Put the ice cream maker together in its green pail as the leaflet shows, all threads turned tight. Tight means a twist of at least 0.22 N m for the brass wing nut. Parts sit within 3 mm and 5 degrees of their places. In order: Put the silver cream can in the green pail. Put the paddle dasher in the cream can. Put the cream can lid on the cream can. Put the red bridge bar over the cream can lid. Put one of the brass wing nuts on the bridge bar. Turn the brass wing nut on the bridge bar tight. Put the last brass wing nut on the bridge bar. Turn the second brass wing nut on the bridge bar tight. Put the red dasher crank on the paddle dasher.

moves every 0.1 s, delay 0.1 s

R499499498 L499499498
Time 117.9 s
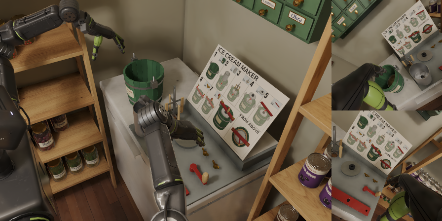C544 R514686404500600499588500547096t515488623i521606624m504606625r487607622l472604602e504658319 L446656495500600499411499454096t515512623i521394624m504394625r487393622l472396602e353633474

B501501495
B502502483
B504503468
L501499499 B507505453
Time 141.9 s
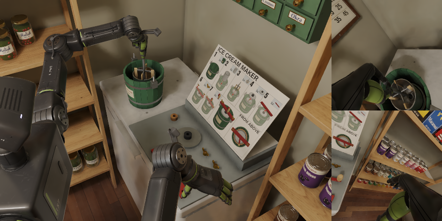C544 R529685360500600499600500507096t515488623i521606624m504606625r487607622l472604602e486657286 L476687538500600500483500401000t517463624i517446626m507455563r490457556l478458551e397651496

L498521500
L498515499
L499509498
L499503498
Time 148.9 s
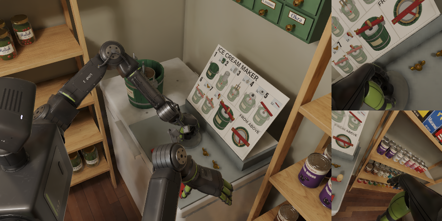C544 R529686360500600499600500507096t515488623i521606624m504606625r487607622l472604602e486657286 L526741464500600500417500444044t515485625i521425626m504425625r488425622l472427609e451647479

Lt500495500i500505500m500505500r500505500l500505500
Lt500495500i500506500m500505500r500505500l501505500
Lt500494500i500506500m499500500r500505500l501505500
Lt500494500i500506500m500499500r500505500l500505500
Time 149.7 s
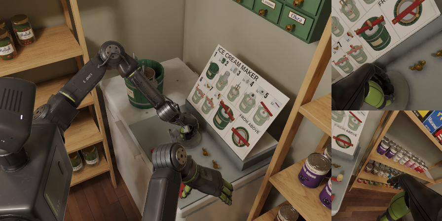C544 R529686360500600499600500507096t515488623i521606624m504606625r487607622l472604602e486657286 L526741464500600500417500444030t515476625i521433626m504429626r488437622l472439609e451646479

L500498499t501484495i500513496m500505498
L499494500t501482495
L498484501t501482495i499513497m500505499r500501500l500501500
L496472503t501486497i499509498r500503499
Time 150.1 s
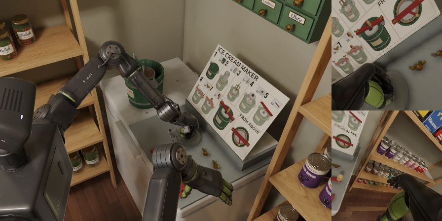C544 R530686360500600499600501507096t515488623i521606624m504606625r487607622l472604602e486657286 L526741464500600500417500444025t515474624i521436625m504430625r488438622l472436609e451646479

L490461513500499500500t501489497i499508498
L483454523500498500500t501487497i499509498
L478451529500498500500t501484496i499510497
L477449531500498500500t501482495m501506498
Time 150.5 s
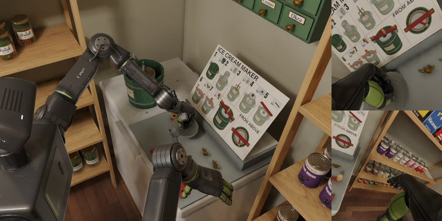C544 R529686360500600499600501507096t515488623i521606624m504606625r487607622l472604602e486657286 L522726470500600500418500443026t515474624i521437626m504431625r487440621l472437609e440640483

L477448531500498501500
L477448531500498501500
L478448531500498501500
L477449532500497501500
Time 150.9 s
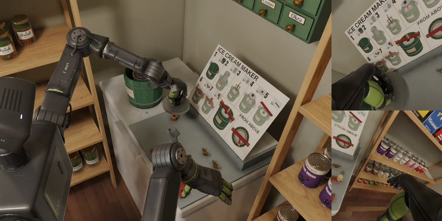C544 R529685360500600499600501507096t515488623i521606624m504606625r487607622l472604602e486657286 L513704483501600500420500440025t515474624i521437626m504431625r487440621l472437609e420639490

L474454536501497501500
L470462542501497500500
L466474548500496500500
L464485551500496501500
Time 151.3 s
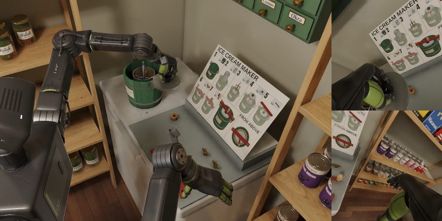C544 R529686360499600499600501507096t515488623i521606624m504606625r487607622l472604602e486657286 L502685499501600500422500437025t515474624i521437626m504431625r487440621l472437609e406645494

L467493548500497501500e494559512
L471497542501497501500e512574509
L471500541501497501500e520567502
L468501544500496502500
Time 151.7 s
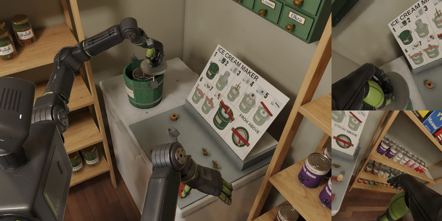C544 R529685360500600499600500507096t515488623i521606624m504606625r487607622l472604602e486657286 L489681519501600500425501434025t515474624i521437626m504431625r487440621l472437609e404670499

L469502540500496502500
L476503529
L485504516501498501500
L493502507
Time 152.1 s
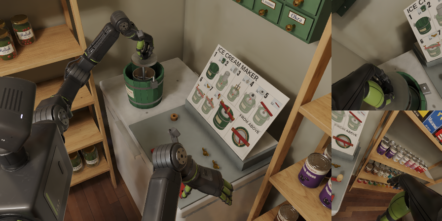C544 R529686360500600499600500507096t515488623i521606624m504606625r487607622l472604602e486657286 L478682535501600499427500431025t515474624i521437626m504431625r487440621l472437609e408684498

hold
L499498499
hold
hold
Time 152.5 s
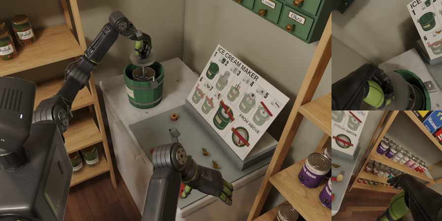C544 R529686360500600499600501507096t515488623i521606624m504606625r487607622l472604602e486657286 L477683538500600500428500430025t515474624i521437626m504431625r487440621l472437609e408685498

hold
hold
L498498498
hold
hold
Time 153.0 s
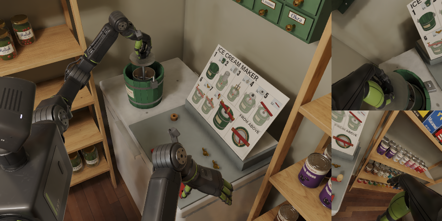C544 R529686360500600499600500507096t515488623i521606624m504606625r487607622l472604602e486657286 L476683537500600500428500430025t515474624i521437626m504431625r487440621l472437609e408685498

L499498499
L499499499
L500505499
L501512498
L501516498t500483495
L500517499
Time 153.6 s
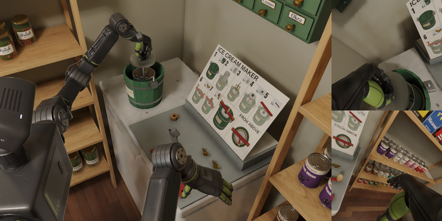C544 R529686360500600499600500507096t515488623i521606624m504606625r487607622l472604602e486657286 L477686537500600500428500430025t515474624i521437626m504431625r487440621l472437609e408688497

L499519499
L499522498
L499524498
L498523499
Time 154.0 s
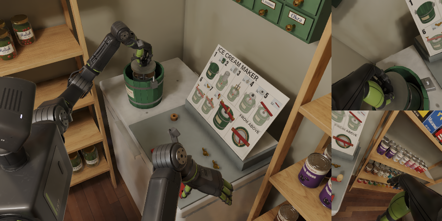C544 R529686360500600499600501507096t515488623i521606624m504606625r487607622l472604602e486657286 L477697537500600500428500430025t515474624i521437626m504431625r487440621l472437609e409699494

L499518499
L499513499
L498509498
L497505498
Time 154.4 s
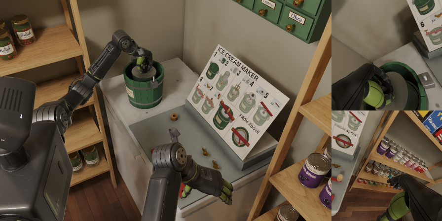C544 R529686360500600499600501507096t515488623i521606624m504606625r487607622l472604602e486657286 L477705537500600500428500430025t515474624i521437626m504431625r487440621l472437609e408704492

hold
hold
L499499499
hold
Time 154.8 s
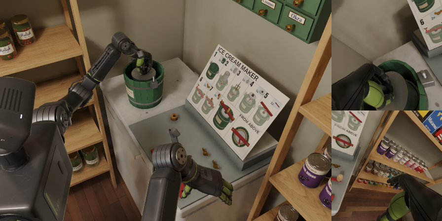C544 R529686360500600499600500507096t515488623i521606624m504606625r487607622l472604602e486657286 L477706537500600500428500430025t515474624i521437625m504431625r487440621l472437609e408705492

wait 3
L499499499
hold
hold
Lt500490498i500505499m500503499
Lt500499500i500501500m500501500r500501500
L499498498t500502500i500498500m500498500r500498500l500498500
L499495498t500504500i500496500m500496500r500495500l500496500
L499483499t500508500i500487500m500491500r500485500l499486500
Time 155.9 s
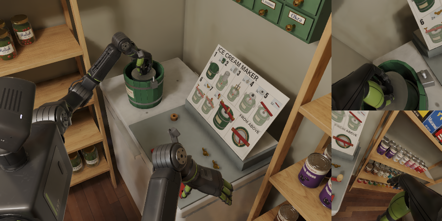C544 R529686360500600499600500507096t515488623i521606624m504606625r487607622l472604602e486657286 L477706537500600500428500430029t515477624i521435626m504429625r487438621l472436609e408705492

L499470499t500517500i500477499m500482500r500478500l499476500
L499458499t500514500i500482500m500487500r500483500l499481500
L500454495m500494500r500488500l501490500
L504464476500502499500i500498500l502497500
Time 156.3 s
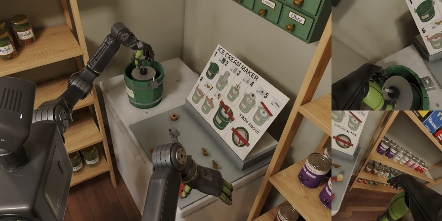C544 R529686360500600499600500507096t515488623i521606624m504606625r487607622l472604602e486657286 L477692537500600500428500430063t514492625i521414626m504413625r487417622l471413609e409696495

L509480455500503499500
L512493442500504500500e494493502
L514501436500504500500e493493502
L514508435500504500500e494491502
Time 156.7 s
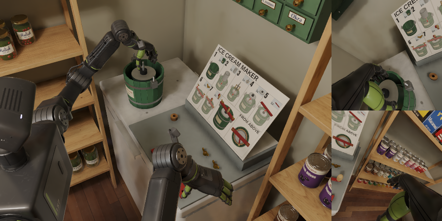C544 R529686360500600499600501507096t515488623i521606624m504606625r487607622l472604602e486657286 L481685518500600500425500434065t514494624i521413625m504414626r487413622l473411609e408689497

L514512435499504499500e493486503
L514518437499504500500e494481504
L514522439500504500500
L512522447500504499500
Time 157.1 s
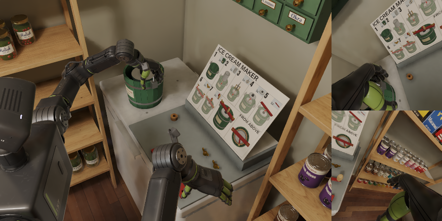C544 R529686360500600499600501507096t515488623i521606624m504606625r487607622l472604602e486657286 L488692491499600501422500438065t515494624i521413625m504414626r487413622l473411609e406683498

L510523453499503499500e493430498
L510525453499503499500e507428491
L513529446499504499500e527434485
L514530444499504499500
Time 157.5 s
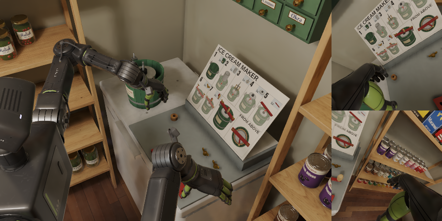C544 R529685360500600499600500507096t515488623i521606624m504606625r487607622l472604602e486657286 L492704471499600501419500441065t515494624i521413625m504414626r487413622l473411609e405655497

L514531442499505499500
L514533441499505499500
L513533440498504499500
L512532441498504499500
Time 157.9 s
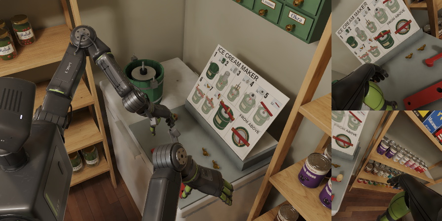C544 R530686360500600499600501507096t515488623i521606624m504606625r487607622l472604602e486657286 L499719444499600501416500446065t515494624i521413625m504414626r487413622l473411609e435634482

L511531443499505499500e562506463
L510528449499504499500e553521470
L508521461499503499500e538520477
L504513475
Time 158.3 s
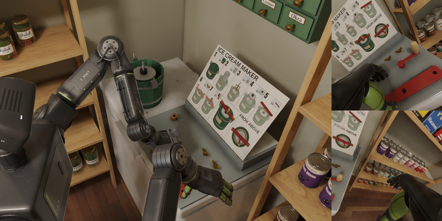C544 R530686360500600499600500507096t515488623i521606624m504606625r487607622l472604602e486657286 L503731425500600501413500451065t515494624i521413625m504414626r487413622l473411609e454637471

L501504488
hold
hold
hold
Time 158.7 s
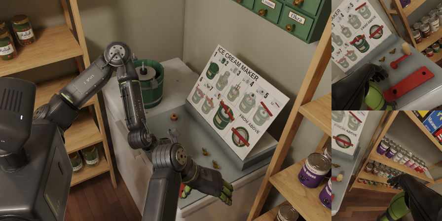C544 R529685360500600499600500507096t515488623i521606624m504606625r487607622l472604602e486657286 L504733420500600500413501451065t515494624i521413625m504414626r487413622l473411609e460639466

hold
hold
L500499500
L500499501
hold
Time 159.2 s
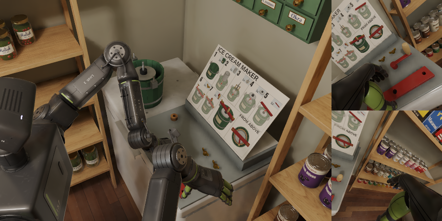C544 R529686360500600499600501507096t515488623i521606624m504606625r487607622l472604602e486657286 L504733421500600500413500451065t515494624i521413625m504414626r487413622l473411609e460639466

hold
hold
L497511499500501500500t500495500i500505500m500505500r500505500l500503500
L496523498500502501500
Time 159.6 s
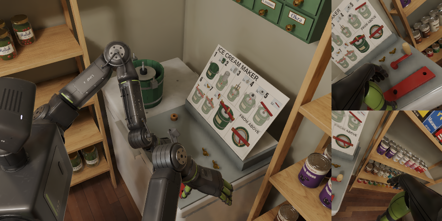C544 R529686360500600499600500507096t515488623i521606624m504606625r487607622l472604602e486657286 L505733421501600500412501452065t515493624i521413625m504414626r487413622l473411609e460639467

L497527498t500495500i500505500m500505500r500505500l499503500
L498523499t500496500i500505500m500505500r500505500l499504500
L499513500t500496500i500505500m500505500r500505500l500504500
Lt500496500i500505500m500506500r500505500l500504500
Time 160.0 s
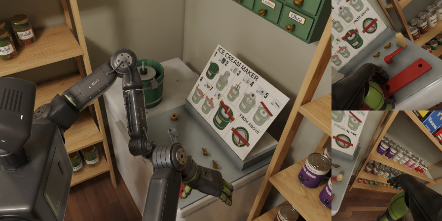C544 R530686360500600499600501507096t515488623i521606624m504606625r487607622l472604602e486657286 L503744421499600500412499453051t515487625i521421625m504421626r487420622l472417610e464646465

Lt500496500i500505500m500506500r500505500l500504500
Lt500496500i500505500m500506500r500505500l500504500
Lt500496500i500505500m500506500r500505500l500504500
Lt500496500i500505500m500501500r500505500l500504500
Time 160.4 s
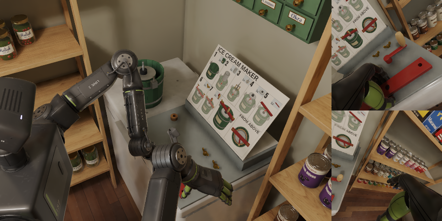C544 R529686360500600499600500507096t515488623i521606624m504606625r487607622l472604602e486657286 L504744421499600500412499453040t515483625i521427625m504428626r487426622l472422610e465647465

Lt500495500i500506500r500505500l500504500
L498499499t500495500i500501500r500505500l500504500
Lt500495500r500506500l500504500
Lt500495499i500504499m500502499r500502499l500507500
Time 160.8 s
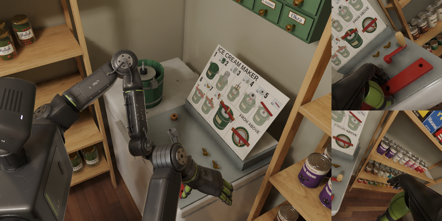C544 R529686360500600499600500507096t515488623i521606624m504606625r487607622l472604602e486657286 L503744421499600500412499453034t515479625i521430626m504428626r487431622l472428610e465647465

Lt501488497i500509498m500505499r500503499
Lt502481495i499512497m500506498r501505499
Lt502480495r501504499
L499497499t501480495i499512498m500505499l500502500
L499493500i500512497r500504499
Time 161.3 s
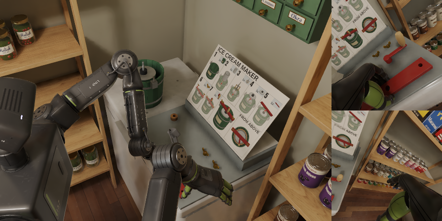C544 R529686360500600499600500507096t515488623i521606624m504606625r487607622l472604602e486657286 L503744421499600500412499453031t515477624i521431625m504431625r488432622l472434610e465647465

L499483502
L498473507
L494465521
L490461536
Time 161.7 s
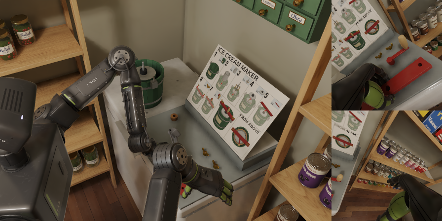C544 R530686360499600499600501507096t515488623i521606624m504606625r487607622l472604602e486657286 L503739422499600500412499453031t515478624i521432626m504431625r487432622l472435610e461643467

L488459545
L487459547
L487458547
L488458547e436520532
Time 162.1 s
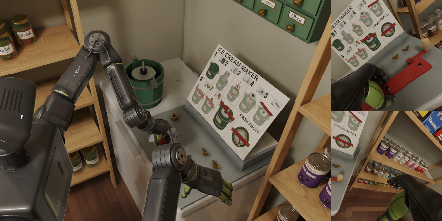C544 R529685360500600499600500507096t515488623i521606624m504606625r487607622l472604602e486657286 L499722440500600499412500453031t515478624i521432626m504432625r487432622l472435610e436637484

L488458547
L487458547
L487458547501499501500
L487458547
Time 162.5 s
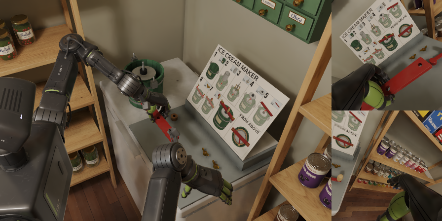C544 R529686360500600499600501507096t515488623i521606624m504606625r487607622l472604602e486657286 L494705460500600499411500453031t515478624i521432626m504432625r487432622l472435610e410651496

L487460549501500501500
L486465551
L485474555e500542500
L484482559
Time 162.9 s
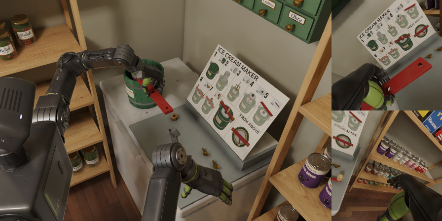C544 R529686360500600499600501507096t515488623i521606624m504606625r487607622l472604602e486658286 L488687484500600499411500454031t515478624i521432626m504432625r487432622l472435610e404678499

L483491561500499502500
L483494562
L483497562501500501500
L483497562
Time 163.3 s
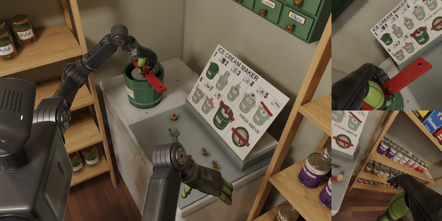C544 R529685360500600499600500507096t515488623i521606624m504606625r487607622l472604602e486658286 L483685507500600498411499454031t515478624i521432626m504432625r487432622l472435610e405686498

L483497559
L484497554
L488500539
L492503523
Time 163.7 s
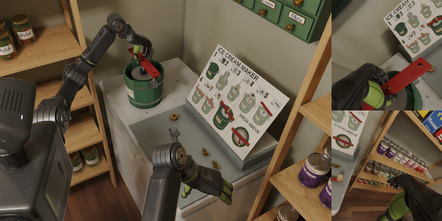C544 R529686360500600499600500507096t515488623i521606624m504606625r487607622l472604602e486658286 L476685532499600499411499455031t515478624i521432626m504432625r487432622l472435610e405686498

L496502510t500479495m501505498
hold
L498497499
L498497499
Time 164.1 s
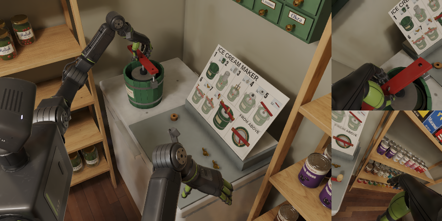C544 R529686360500600499600500507096t515488623i521606624m504606625r487607622l472604602e486658286 L475687539499600499411499454031t515478625i521432626m504432625r487432622l472435610e405686498

hold
hold
hold
L498496498
hold
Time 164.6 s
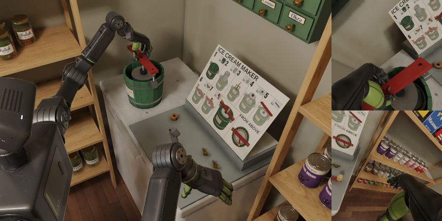C544 R529686360500600499600501507096t515488623i521606624m504606625r487607622l472604602e486658286 L475687539499600500411499454031t515478625i521432626m504432625r487432622l472435610e405686498

hold
hold
L501503500500501499500e498501499
L502510501499503499500e497505498
L501513500
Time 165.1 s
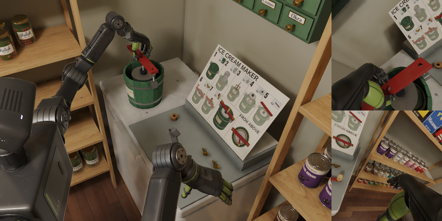C544 R529685360500600499600500507096t515488623i521606624m504606625r487607622l472604602e486657286 L475688539500600500411500455031t515478625i521432626m504432625r487432622l472435610e404687498

L500512499
L499509499
L498506498
L498502498
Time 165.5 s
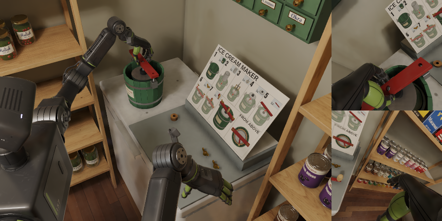C544 R529686360500600499600501507096t515488623i521606624m504606625r487607622l472604602e486657286 L476694539500600499410499456031t515478625i521432626m504432625r487432622l472435610e404691497

L499499498
hold
hold
L499502499
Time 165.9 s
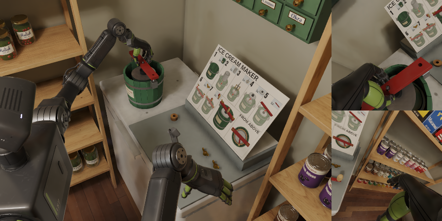C544 R529686360500600499600500507096t515488623i521606624m504606625r487607622l472604602e486657286 L476695539500600499410499456031t515478625i521432626m504432625r487432622l472435610e404692497

L499507499
L499509499t499479494m500505498
L499507499
L500504500
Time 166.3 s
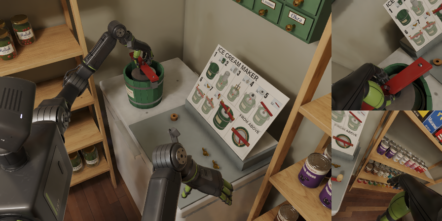C544 R529686360500600499600500507096t515488623i521606624m504606625r487607622l472604602e486657286 L476698539500600499410499456031t515478625i521432626m504432625r487432622l472435610e404694496

L500501501
hold
L499499499
hold
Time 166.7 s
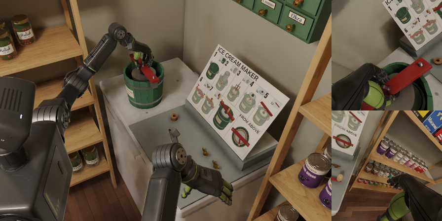C544 R529686360500600499600500507096t515488623i521606624m504606625r487607622l472604602e486657286 L476700540500600499410499456031t515478624i521432625m504432625r487433622l472435610e404695496

hold
Lt499484496i500508498m500503499r500502500
L499497499t500495499i500503499m500501499r500501500
Lt500501500i500499500m500499500r500499500l500499500
L499494499t500503500i500497500m500497500r500497500l500496500
L499483499t500504500i500495500m500495500r500494500l500494500
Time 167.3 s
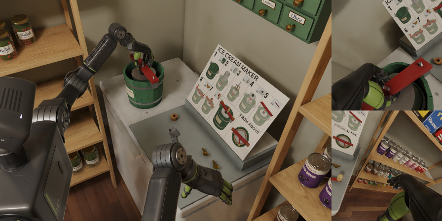C544 R529686360500600499600501507096t515488623i521606624m504606625r487607622l472604602e486657286 L476700540500600499410499456033t515480625i521431625m504431625r487432622l472435610e404695496

L499472498t500505500i500492500m500493501r500491500l500488500
L502464493t500503500i500494500l500489500
L508463486t500501500i500497500m500497500
L519476470t500499500
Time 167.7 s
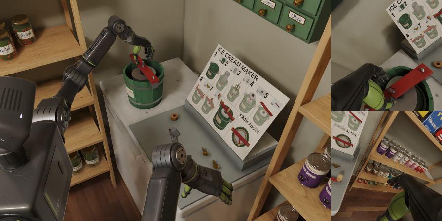C544 R529686360500600499600500507096t515488623i521606624m504606625r487607622l472604602e486657286 L477690539500600499410499456045t515484625i521424626m504424625r487423622l472423610e405687498

L529492455500499499500
L534504448
L535509447501500499500
L534515448
